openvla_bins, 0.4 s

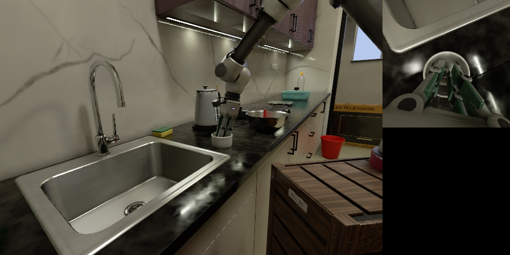R 135 29 803, -20 96 20, -17 -24 96, 17. Camera 452, -5 -97 -25

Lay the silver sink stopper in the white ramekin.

128 128 128 128 128 128 73
